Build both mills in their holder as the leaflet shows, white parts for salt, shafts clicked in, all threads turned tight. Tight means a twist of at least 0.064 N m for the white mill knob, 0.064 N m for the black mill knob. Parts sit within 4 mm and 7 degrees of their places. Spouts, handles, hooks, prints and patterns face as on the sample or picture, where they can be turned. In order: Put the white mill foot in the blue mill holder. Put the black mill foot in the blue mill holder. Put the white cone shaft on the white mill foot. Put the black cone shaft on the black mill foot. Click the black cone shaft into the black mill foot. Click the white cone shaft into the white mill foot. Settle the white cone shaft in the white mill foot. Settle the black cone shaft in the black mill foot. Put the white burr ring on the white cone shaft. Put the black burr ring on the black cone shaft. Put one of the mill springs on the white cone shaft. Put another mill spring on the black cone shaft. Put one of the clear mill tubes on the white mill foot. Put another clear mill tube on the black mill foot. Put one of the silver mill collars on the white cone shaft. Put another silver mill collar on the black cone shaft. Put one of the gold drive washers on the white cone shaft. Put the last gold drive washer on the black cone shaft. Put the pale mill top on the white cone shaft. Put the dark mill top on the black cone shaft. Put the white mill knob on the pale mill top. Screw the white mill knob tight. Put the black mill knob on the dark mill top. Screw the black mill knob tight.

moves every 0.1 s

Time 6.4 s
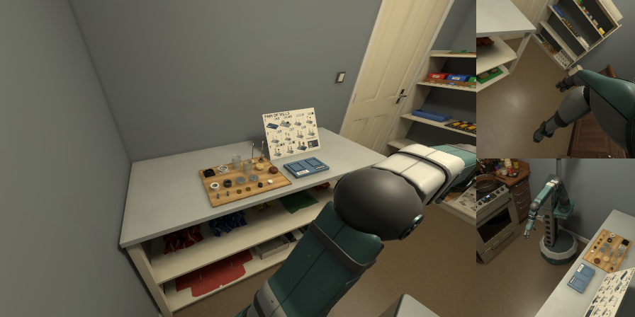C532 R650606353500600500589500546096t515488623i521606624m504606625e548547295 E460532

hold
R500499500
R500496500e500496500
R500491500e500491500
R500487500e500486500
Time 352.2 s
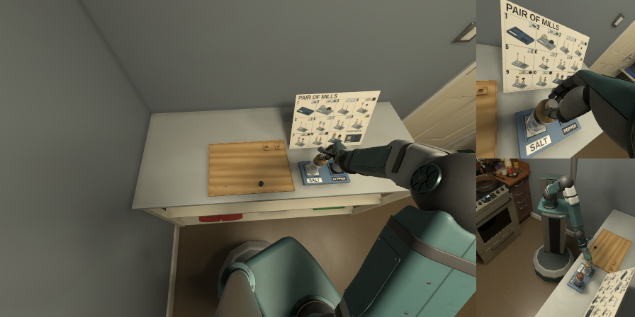C562 R595675348479595521569499573019t515530625i524563625m507565626e571553267 E562562

R502501496513521513500
R501501497509513508500
R501500498505506504500
hold
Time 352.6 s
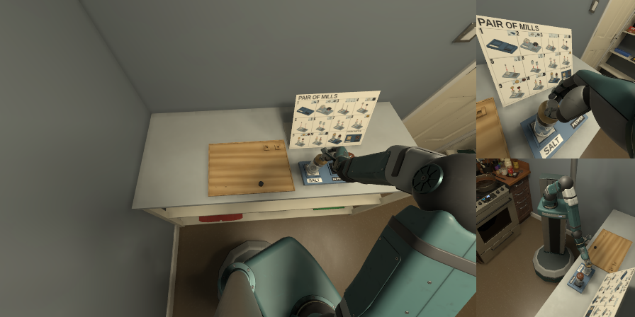C562 R596675347473590536580500560019t515530625i524564625m507565626e571554267 E562562

R500500500
hold
Rt500505499m500498499
R500500501497496498500t500502500i500499500m500499500
R500500502493491494500t500499500i500501500m500501500
R499499503489484489500t500497500i500504500m500504500
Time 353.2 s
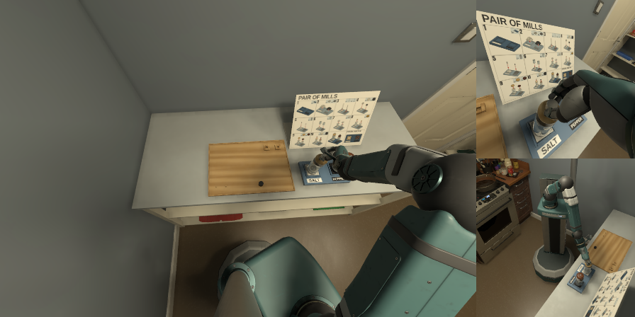C562 R596675348475592530576499565020t515529625i524564626m507565626e571554267 E562562

R498499503486476485500t500495500i500506500m500506500
R496498504484468480500t500495499m500504500
R495499504485463476500i500502500
R495499502488460473500t500499500m500499500
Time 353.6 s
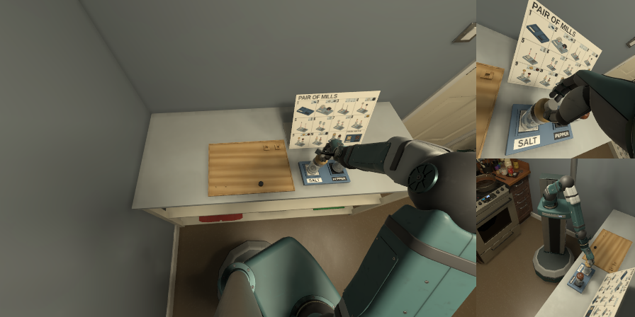C562 R595675348496600503541499591030t515524624i524569626m507570626e570554268 E562562

R495500500492461473500
R494500500496465474500t500501500
R494501499499470476500
R496502498500479482500
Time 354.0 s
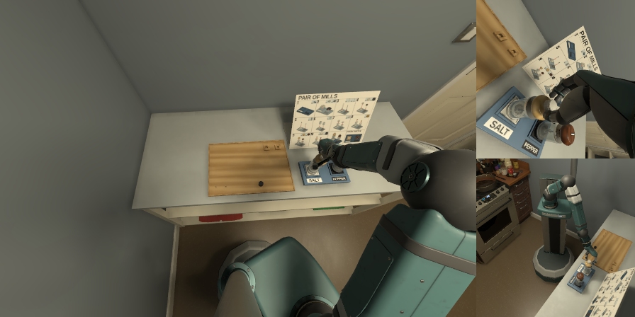C562 R594675348533594503491500600029t515525625i524569626m507569626e567553268 E562562

R498501499501487488500
R499500500501494494500
hold
hold
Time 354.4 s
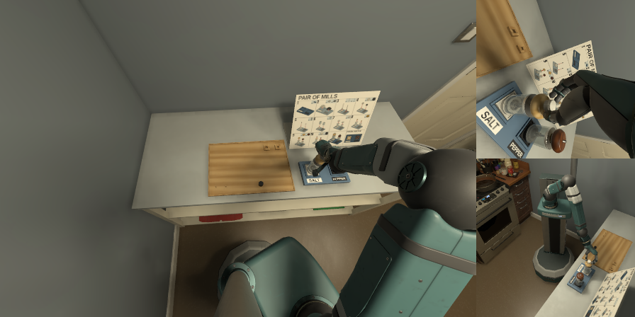C562 R594675348543590509479500598029t515525624i524569626m507569626e566553268 E562562

R500500499
Rt500505500i500495500m500494500
hold
R500500500i500494500m500494500
Rt500499500i500494500m500499500
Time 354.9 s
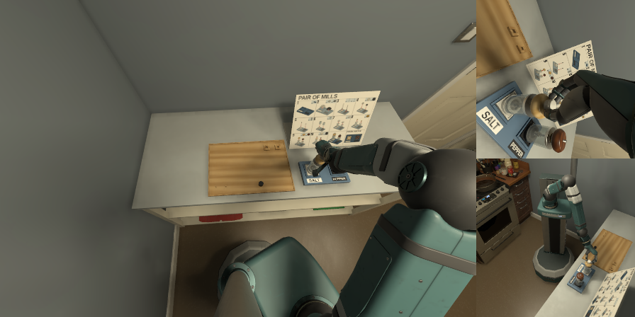C562 R594675348542590509479500598021t515528625i524564626m507564626e566553268 E562562

Rt500499500i500494500
Ri500494500
Rt500505499i500499499m499496499
Rt501508499i499499499
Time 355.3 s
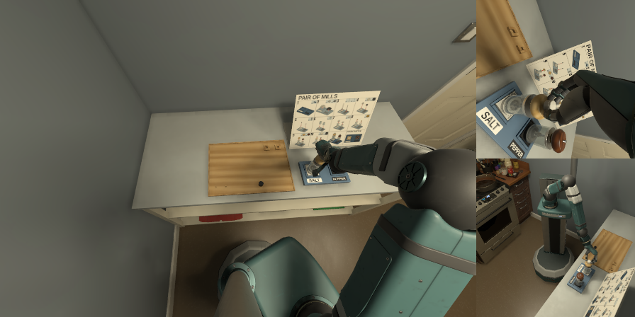C562 R594675348542590509479500598021t515526625i524560626m507564626e566553268 E562562

Rt501507499i499500499
R501500500499504504500t501505499
R502499501499509508500t500504499i500498499
R503499501499517515500
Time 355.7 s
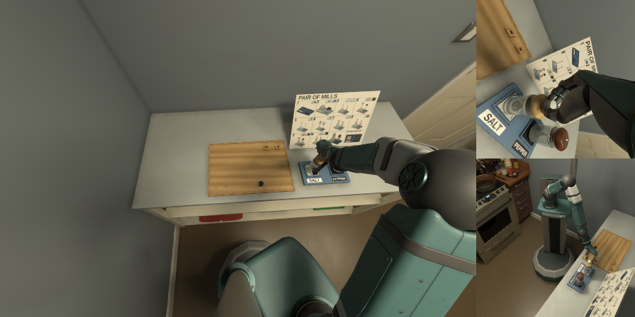C562 R594675348538592506485500599019t515528625i524562626m506563626e567553268 E562562

R504499501500524520500
R505499500502532525500
R506499500506537527500
R506499498510540527500
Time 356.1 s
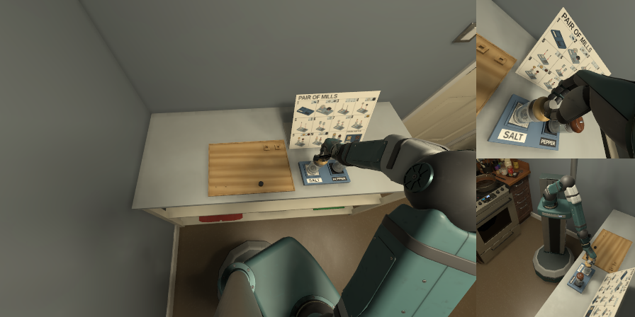C562 R595675348505600499528499596019t515528624i524561625m506563626e569554268 E562562

R505500497514539526500t501505499
R504501496516535523500
R503501495516529519500i499498500
R502501496513521513500
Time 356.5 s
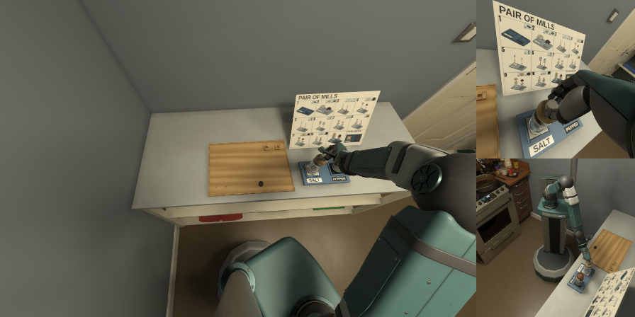C562 R595675348477594525572499570019t515529624i524562625m506563626e571553267 E562562

R501501497509513508500i499497499m500497498
R501501498505506504500
hold
hold
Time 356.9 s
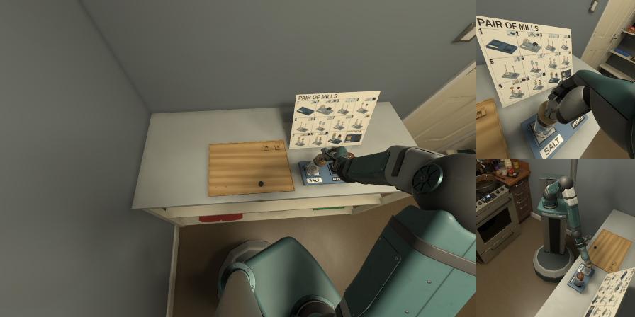C562 R596675347473590536580500560019t515529624i524562625m506562625e571554267 E562562

R500500501497496498500t500504499m500498500
R499500502493491494500t500501500i500499500m500499500
R499499503489484489500t500499500i500501500m500501500
R498499503486476485500t500497500i500503500m500503500
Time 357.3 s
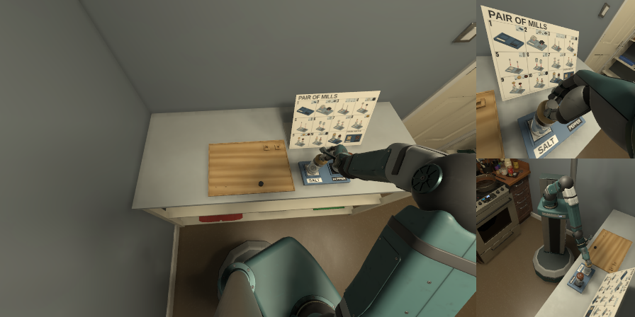C562 R596675348478594524571499570020t516528625i524562626m506563625e571554267 E562562

R496499503484469480500t499495500i500505500m500505500
R495499504485464477500
R495499503488461474500t500498500
R495500501491461473500i500502500
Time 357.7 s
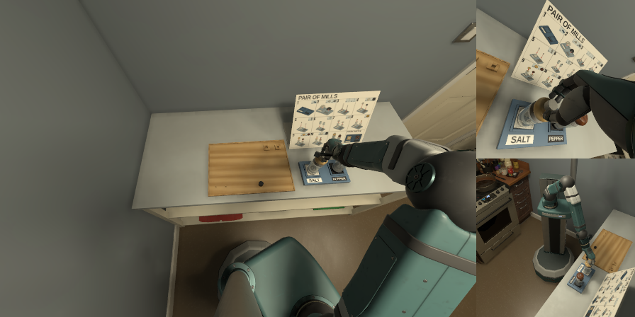C562 R595675348505600499528499596029t515524625i524567626m506567625e569554268 E562562

R494500500496465474500t500501500m500501500
R495501499499471477500
R496501498500479483500
R498500499501487489500
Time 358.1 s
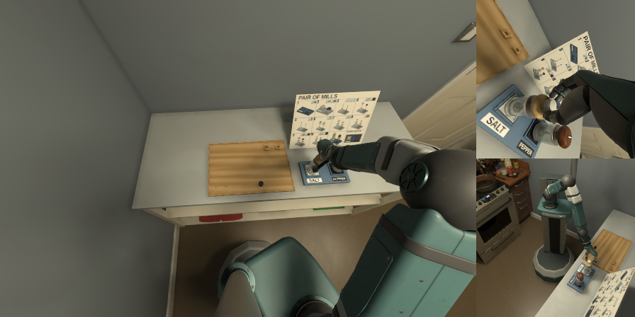C562 R594675348537593505486500599029t515524625i524568626m506568625e567553268 E562562

R499500499501494494500
hold
hold
hold
Rt500506500i500494500m500496500
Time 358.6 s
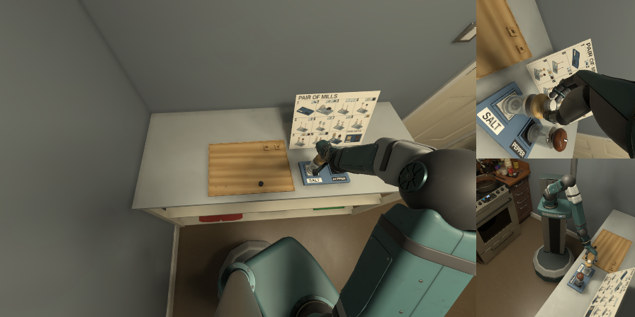C562 R594675348541591508480500598029t515525625i524568626m506568625e567553268 E562562

hold
R500500500t500506500i500494500m500496500
Rt500501500i500494500m500496500
Ri500499499m500495500
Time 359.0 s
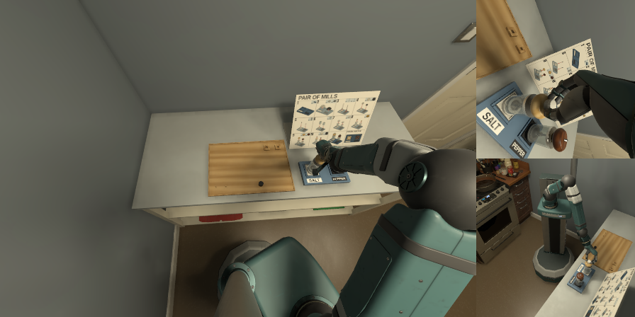C562 R594675348541591508481500598020t515528625i524562626m506564625e567553268 E562562

Rt500504499i499498499m501500500
Rt501509498i499497499m500500499
hold
R500500500500503503500m500498499
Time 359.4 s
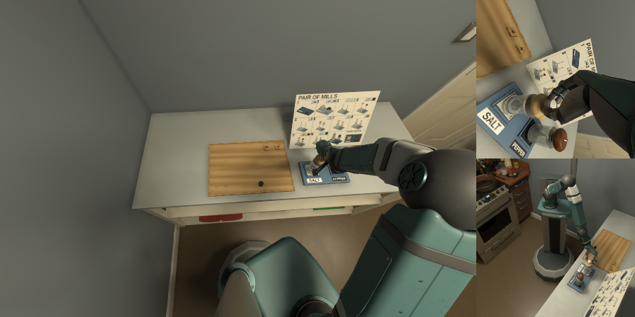C562 R594675348541591508481500598019t515530625i524563626m506564625e567553269 E562562

R501499501499508507500t500506498
R503499502499517515500
R505498502500528523500
R506498500504537528500
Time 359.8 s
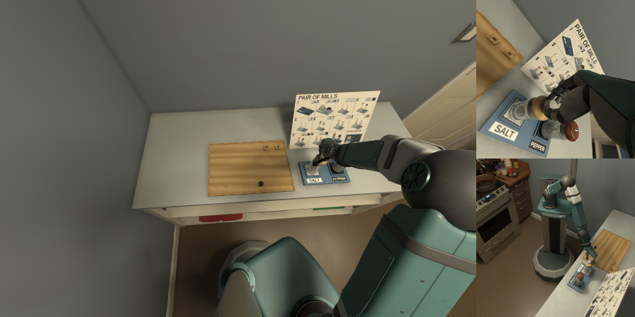C562 R595675348517599498511500599019t514529624i524562626m507564625e568553268 E562562

R507499498509544531500
R506500497514545530500
R505500496517542527500
R504501495517533522500
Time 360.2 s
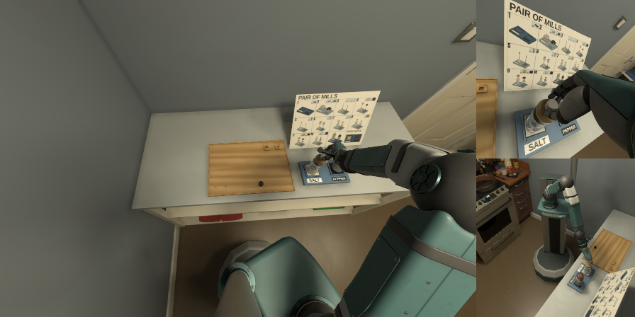C562 R595675348480596520567499574019t514530624i524563626m507564625e570553267 E562562

R502501496514523515500t502506499
R501500497509513508500
R501500499504505503500
hold
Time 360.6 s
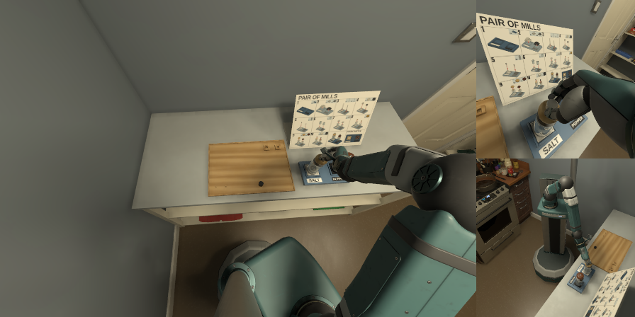C562 R595675347474590534579500562019t515530624i524563626m507564625e571554267 E562562

R500499500500500500500
hold
R500499500498497498500t501503500i500498500m500499500
R500499501494492495500t500500499i500499500m500499500
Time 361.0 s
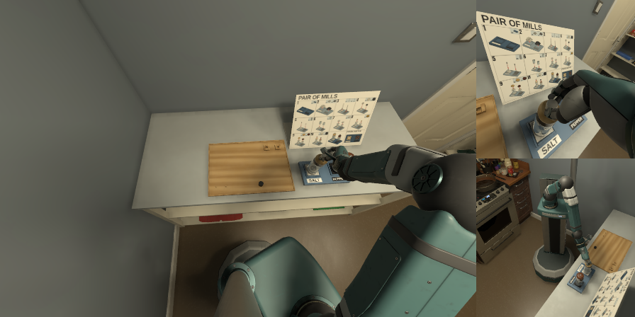C562 R595675347475592531577499564019t515529625i524563626m507564625e571554267 E562562

R499499503489483489500t500498500i500502500m500502500
R497499504484473483500t500496500i500504500m500505500
R496499504483463476500t500496500i500505500
R494499503485456471500m500503500
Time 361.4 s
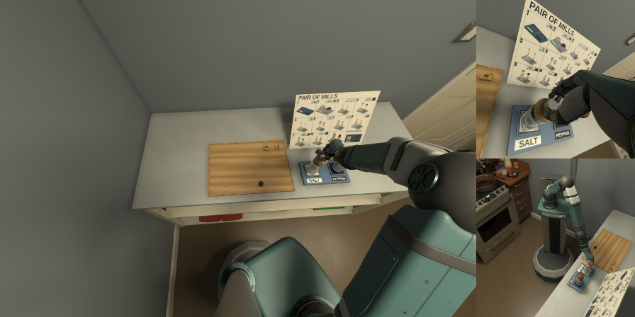C562 R595675348496600504542499591027t515525624i524567626m507568625e570554268 E562562

R494500501489455469500t500499500i500504499
R494500500493458469500i499502499
R494501499497467474500
R496501499500477481500
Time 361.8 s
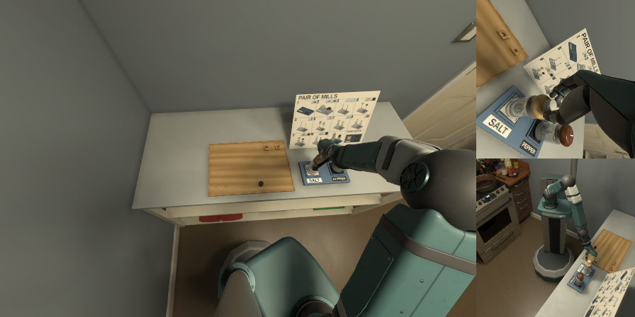C562 R595675348535594504488500599029t515525624i524570625m507568625e567553268 E562562

R498501499501487488500i500499500
hold
R499500500500499499500
hold
hold
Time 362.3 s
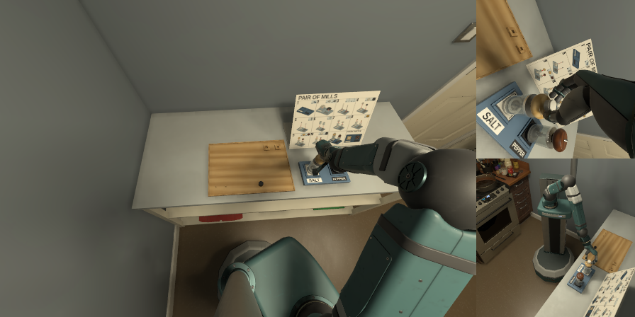C562 R594675348541591508480500598029t515525624i524569625m507568625e567553268 E562562

Rt500505500i500495500m500496500
hold
Rt500505500i500495500m500496500
Rt500500499i500495500m500495500
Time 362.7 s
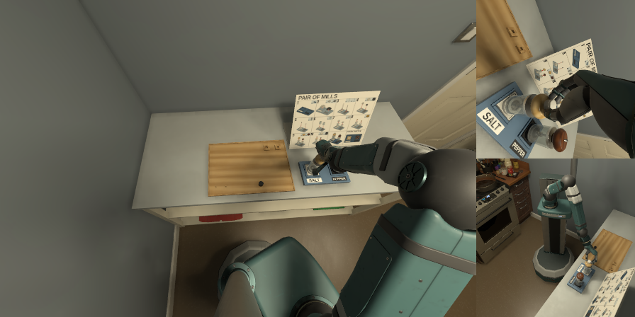C562 R594675348541591508480500598021t515528625i524564625m507565625e567553269 E562562

Rt500499500i500495500m500500501
Rt500501500i500499500m499500500
Rt501507499i500499499m500499499
hold
R501500500500503503500m500498499
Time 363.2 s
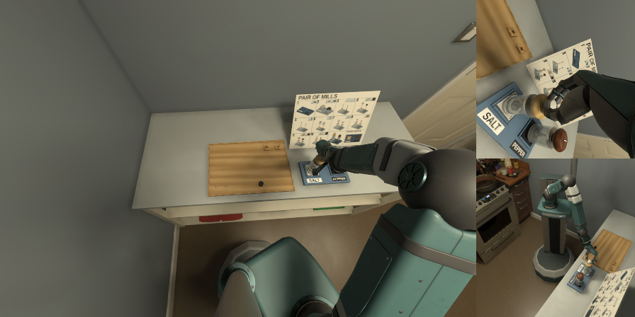C562 R594675348541591508481500598020t515529624i524563625m507564625e567553269 E562562

R502499501499508507500t500505499
R503499501500517515500
R504498501501528523500
R506498500504537529500
